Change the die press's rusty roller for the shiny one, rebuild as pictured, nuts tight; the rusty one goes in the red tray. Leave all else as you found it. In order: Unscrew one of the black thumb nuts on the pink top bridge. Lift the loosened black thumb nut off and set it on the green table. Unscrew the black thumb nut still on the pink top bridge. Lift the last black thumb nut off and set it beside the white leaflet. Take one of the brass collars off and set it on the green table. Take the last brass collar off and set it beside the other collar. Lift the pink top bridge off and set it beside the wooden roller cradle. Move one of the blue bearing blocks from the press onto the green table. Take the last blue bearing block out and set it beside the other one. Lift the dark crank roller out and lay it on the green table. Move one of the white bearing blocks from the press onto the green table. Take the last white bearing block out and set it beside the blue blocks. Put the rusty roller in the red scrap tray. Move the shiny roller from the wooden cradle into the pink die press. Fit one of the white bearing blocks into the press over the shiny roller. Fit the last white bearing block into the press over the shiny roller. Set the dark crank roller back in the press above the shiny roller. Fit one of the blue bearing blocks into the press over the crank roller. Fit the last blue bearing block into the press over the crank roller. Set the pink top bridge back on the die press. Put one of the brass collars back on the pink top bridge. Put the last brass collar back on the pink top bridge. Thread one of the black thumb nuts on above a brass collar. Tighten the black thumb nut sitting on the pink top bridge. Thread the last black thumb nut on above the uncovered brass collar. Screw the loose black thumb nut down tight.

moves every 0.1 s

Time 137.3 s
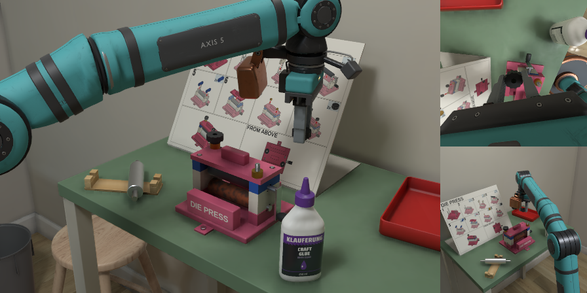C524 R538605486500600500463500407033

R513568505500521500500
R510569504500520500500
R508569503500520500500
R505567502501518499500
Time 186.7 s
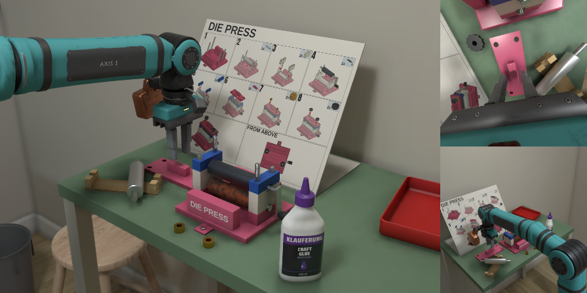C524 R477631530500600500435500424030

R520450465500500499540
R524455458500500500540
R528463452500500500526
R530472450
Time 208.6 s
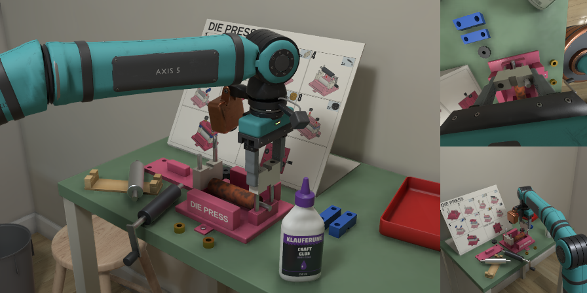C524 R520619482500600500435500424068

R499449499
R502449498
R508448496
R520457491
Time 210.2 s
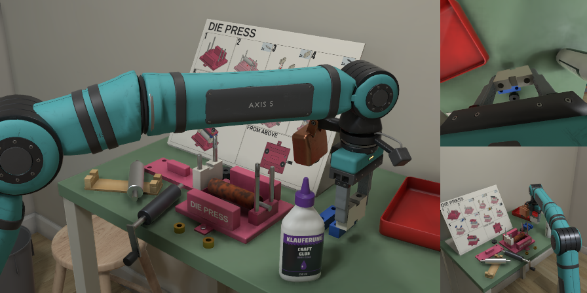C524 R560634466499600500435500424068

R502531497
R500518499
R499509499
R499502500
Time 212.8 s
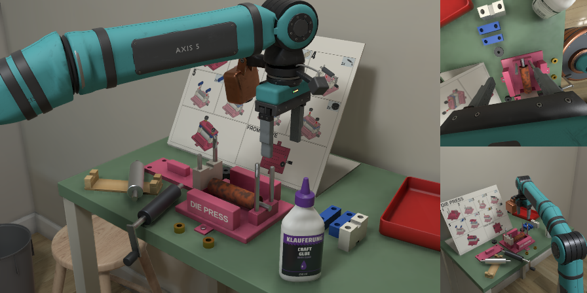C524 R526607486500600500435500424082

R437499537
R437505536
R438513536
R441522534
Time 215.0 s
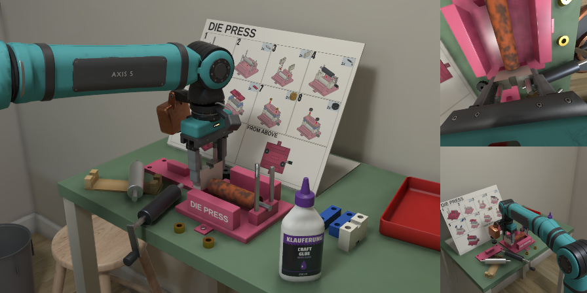C524 R493632505499600500435500424068

R498477500
R499465499
R499456499
R499451499
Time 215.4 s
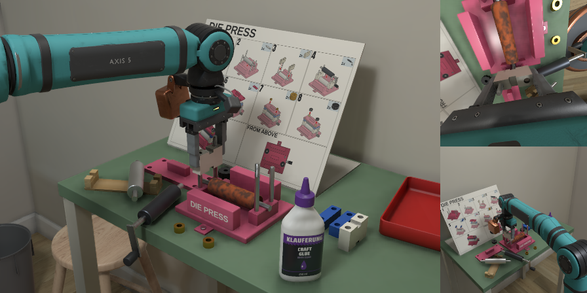C524 R493621505500600500435500424068

R499449499
R499449499
R500450492500502500500
R503451480500504500500
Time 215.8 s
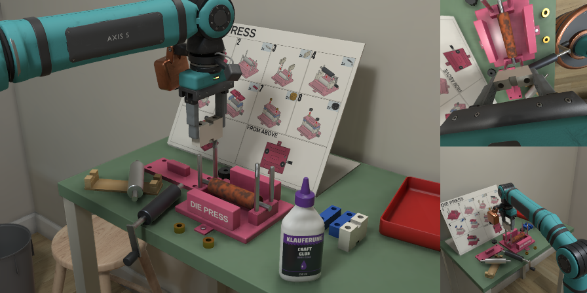C524 R493606505499600500434500425068

R507455464500510499500
R513460449500516499500
R518468440499522500500
R523475435499526500500
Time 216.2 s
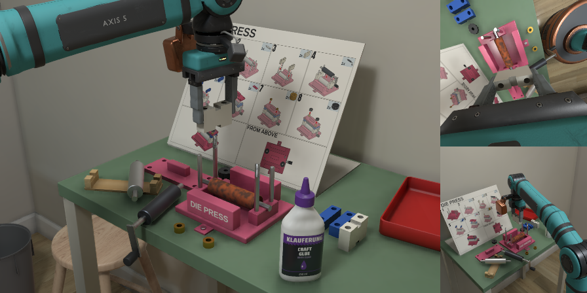C524 R497594489500600501422500437068

R529481435499527500500
R535486436499528500500
R543492442500528499500
R551499450499528499500
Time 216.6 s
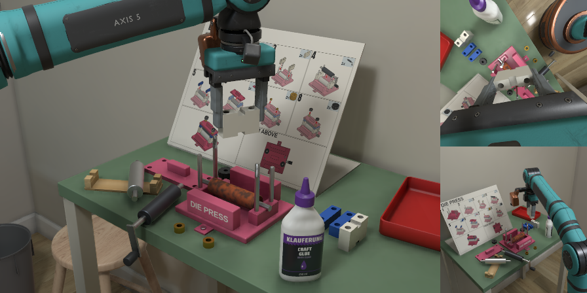C524 R509590470500600501407500464068

R558507463499528499500
R564514478499527500500
R566522495500527500500
R564528510500527500500
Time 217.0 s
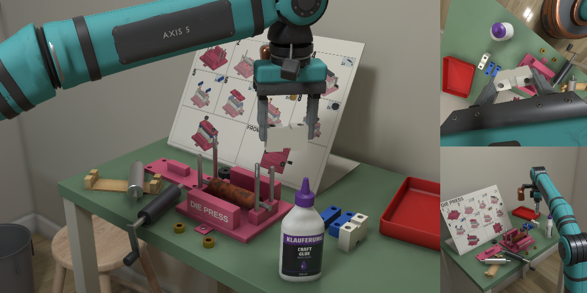C524 R530594463499600500400499493068

R559532522500528499500
R554534531500528499500
R549537536500528499500
R545541539500528499500
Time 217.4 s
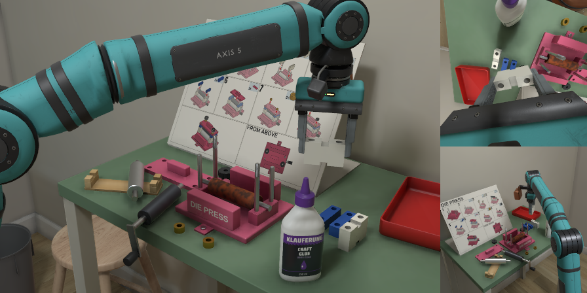C524 R547606473499600500403500524068

R540544541500527499500
R535548541500527499500
R530552539500526500500
R525557535500525500500
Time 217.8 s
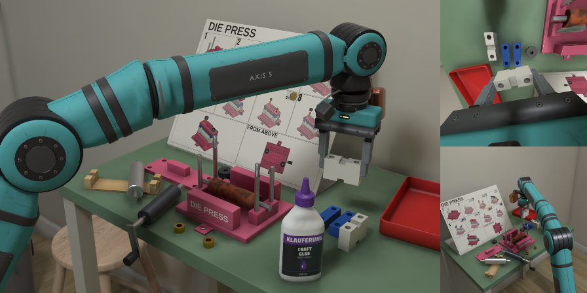C524 R559622486500600499415500552068

R519557528501520500500
R512553520501514499500
R506543511
R502531505
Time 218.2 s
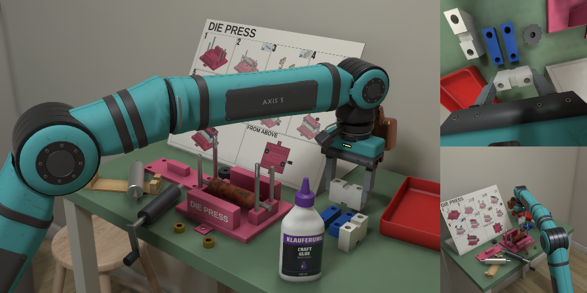C524 R563639492500600500424500565068

R500519502500501500500
R499509500
hold
hold
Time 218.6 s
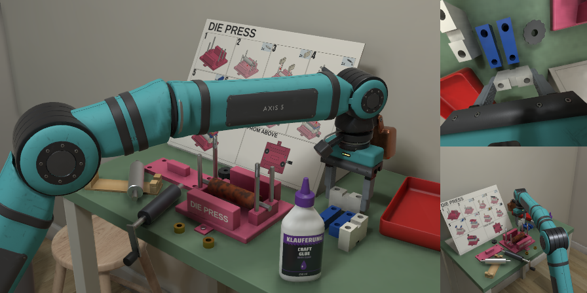C524 R564642493500600500424500565068

R499499500500500500513
hold
hold
hold
R498497499
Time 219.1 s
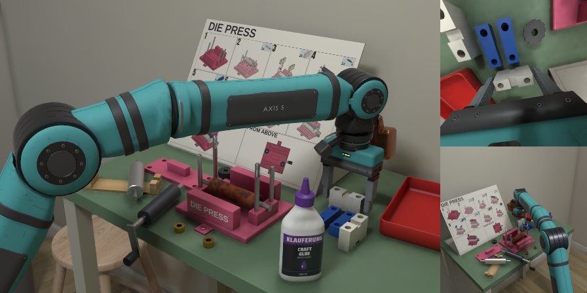C524 R564642493500600500424500565081

R498491499
R498482499
R498466498500498500500
R497451496500496500500
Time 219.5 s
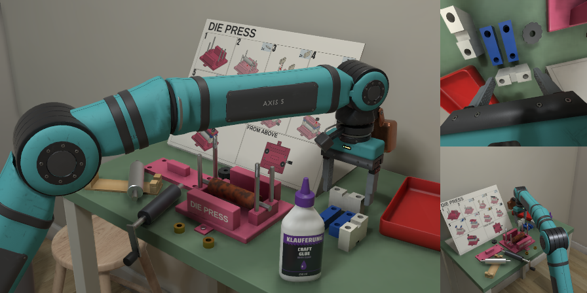C524 R563637493500600500423500564081

R494438490499489500500
R489432483499483501500
R483432475498477501500
R478435468498473501465
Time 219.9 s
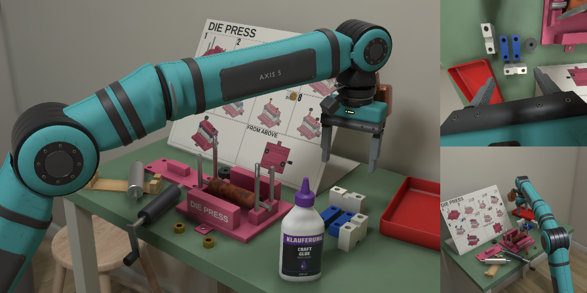C524 R560616487499600499413500549081

R472439463498471501500
R467443461497470501500
R460450461497470501500
R453455463497471501500
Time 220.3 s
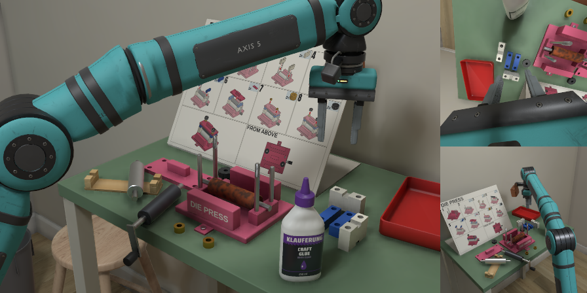C524 R550599475499600496402500518046

R444464469497471501500
R437473479497471500500
R433489495497470500500
R433503511497470500500
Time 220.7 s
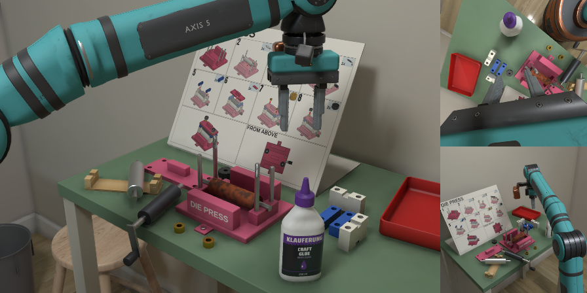C524 R531592469501600493401500486046

R440518525497470500500
R447529535497470499500
R456539539498470499500
R463546541498470499500
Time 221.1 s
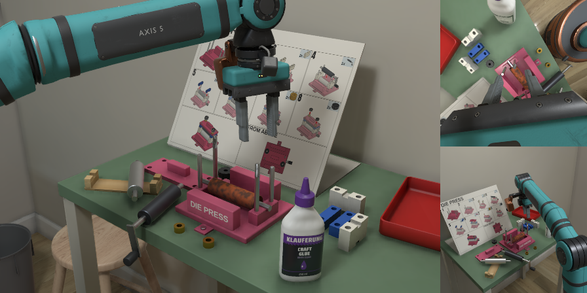C524 R515601480505599490411500454046

R471552538498471499500
R477558536498472499500
R483562529499475499500
R487565522500480499500
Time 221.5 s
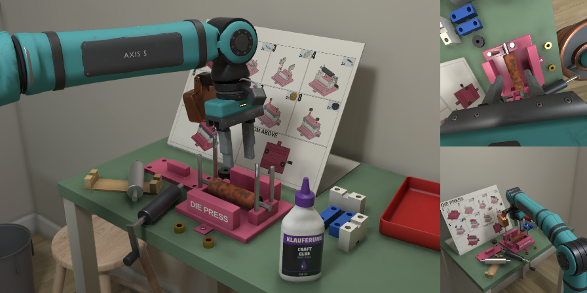C524 R508620491509599490429499430046

R492561513
R495552507500494500500
R497538502500498500500
R498526500
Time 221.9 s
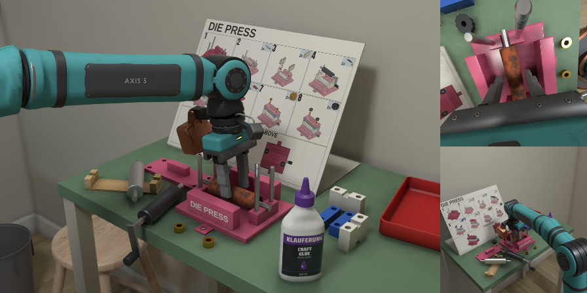C524 R507637493510599490435499424046

hold
R499505499
hold
hold
hold
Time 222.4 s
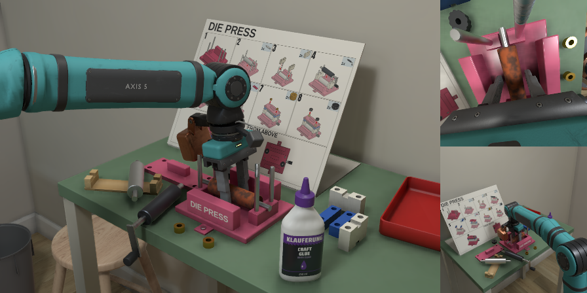C524 R507639493510599491435500424046

R499499500500500500478
hold
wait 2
R498497499
R499492499
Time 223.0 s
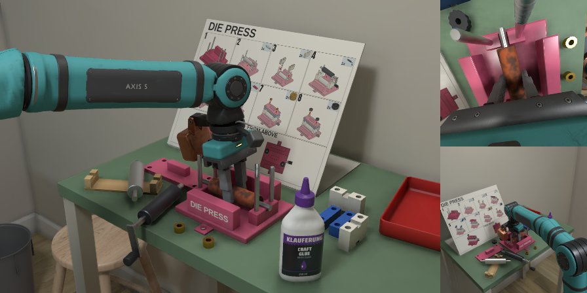C524 R507639493510599490435499424033

R499483499
R499469500
R498457500
R498448500
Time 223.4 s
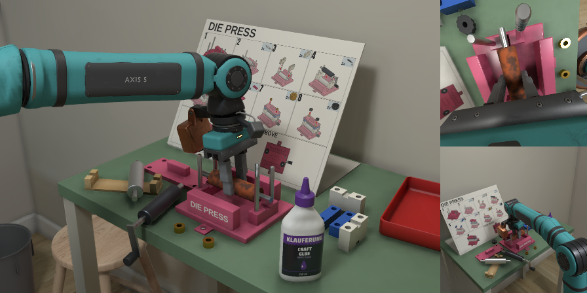C524 R507633493510599491435499424033

R498446500
R499445499
R500447499
R509450499500502499500
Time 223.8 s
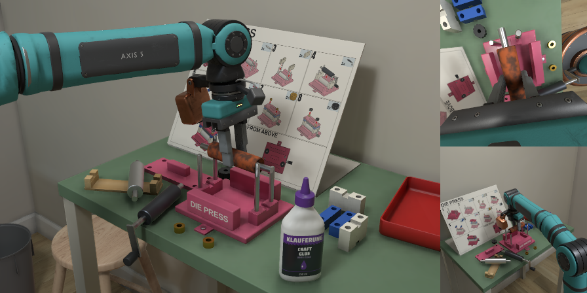C524 R507617493510599491435500424033

R521453498500505499500
R539459497500511500500
R553464496500518500500
R563470495500523500500
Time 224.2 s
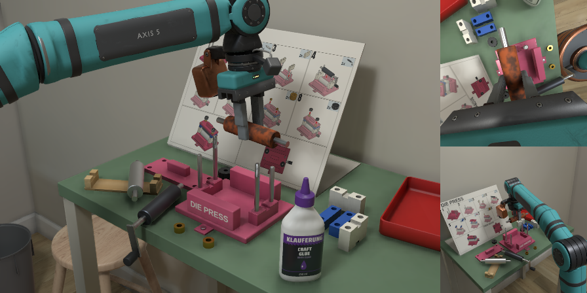C524 R517604493509599490428500431033

R567475495500526499500
R569480495500527499500
R570484494500527499500
R570489494500527500500
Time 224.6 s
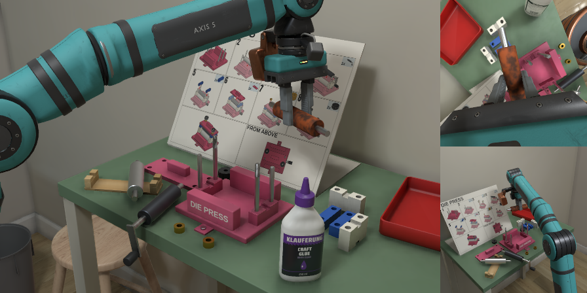C524 R539597492506599488411500454033

R570493494500527500500
R566497495499526500500
R562501495499524499500
R548503496500519498500
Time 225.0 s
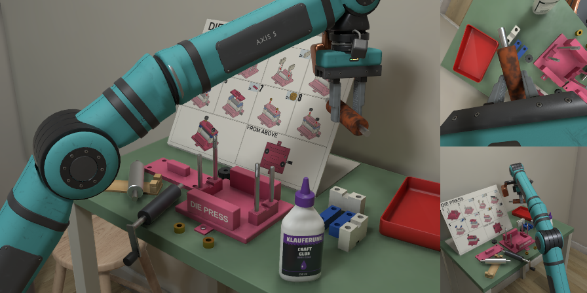C524 R561596490502599487402499482033

R528502496
R511499497500505499500
R500496498
hold
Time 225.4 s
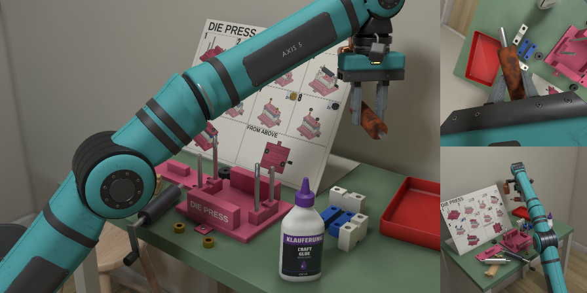C524 R569597490502599487400501492033

hold
hold
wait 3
R500497499
R502498499500501499500
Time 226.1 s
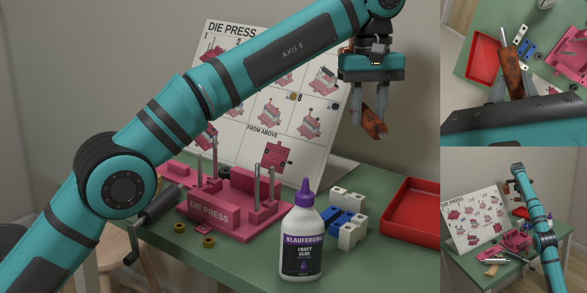C524 R569598490502599486400501492033

R509505498500503499500
R515515498500505500500
R520528497500508500500
R521539497500509501500
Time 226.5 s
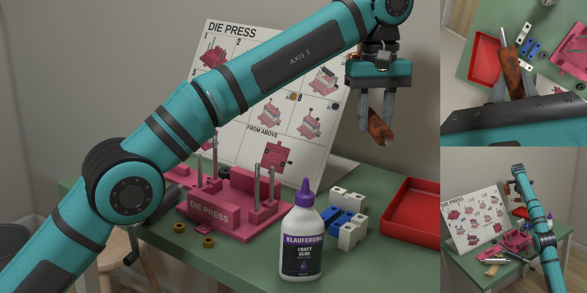C524 R573602489501599486400501497033

R514539497500507500500
R506533498500504500500
R501523499
R498515499
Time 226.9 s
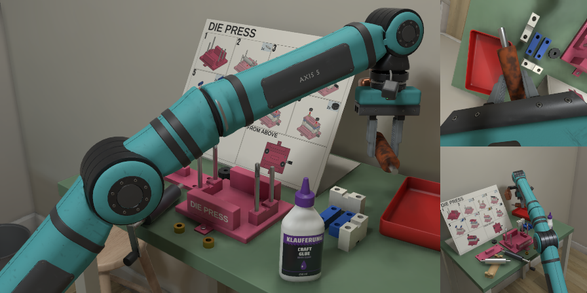C524 R577615489500599486400500503033

hold
hold
R498497499
hold
